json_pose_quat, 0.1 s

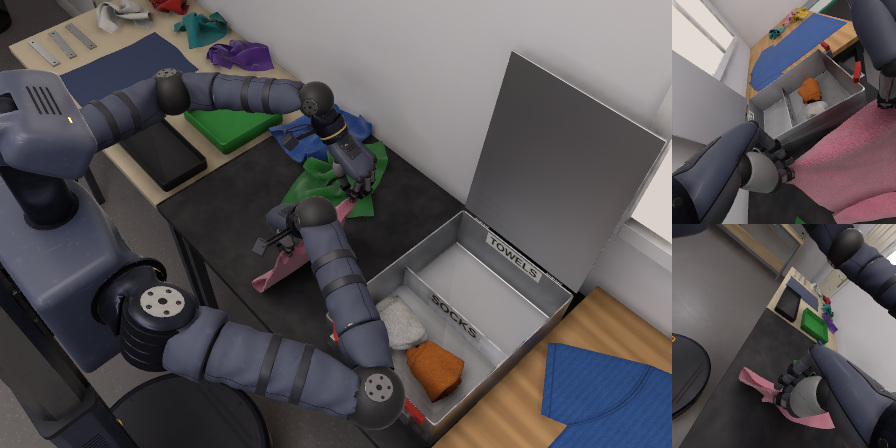R 380 -118 1032, 1 0 -100, 14 99 0, 1, tips 13 36 125, 20 52 126, 3 52 126, -13 47 122, -28 49 109. L 574 -109 1032, 0 0 -100, -13 99 0, 0, tips 15 -37 125, 21 -53 126, 5 -52 126, -12 -47 122, -28 -49 109. Base. Camera -37 -738 2062, 41 46 -79, 73 -68 -1
{"right": {"position": [0.380, -0.118, 1.032], "rotation": [0.004, 0.068, 0.998, 0.000], "gripper": 0.001, "thumb": [0.013, 0.036, 0.125], "index": [0.020, 0.052, 0.126], "middle": [0.003, 0.052, 0.126], "ring": [-0.013, 0.047, 0.122], "little": [-0.028, 0.049, 0.109]}, "left": {"position": [0.574, -0.109, 1.032], "rotation": [0.000, -0.066, 0.998, -0.001], "gripper": 0.000, "thumb": [0.015, -0.037, 0.125], "index": [0.021, -0.053, 0.126], "middle": [0.005, -0.052, 0.126], "ring": [-0.012, -0.047, 0.122], "little": [-0.028, -0.049, 0.109]}, "base": [0.000, 0.000, 0.000]}

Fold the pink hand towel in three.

{"right": {"position": [0.374, -0.139, 1.069], "rotation": [-0.001, 0.074, 0.997, -0.001], "gripper": 0.000, "thumb": [0.019, 0.072, 0.108], "index": [0.019, 0.033, 0.117], "middle": [0.005, 0.042, 0.121]}, "left": {"position": [0.569, -0.135, 1.069], "rotation": [0.001, -0.062, 0.998, -0.001], "thumb": [0.019, -0.072, 0.108], "index": [0.019, -0.032, 0.117], "middle": [0.005, -0.042, 0.120], "ring": [-0.012, -0.048, 0.122]}}
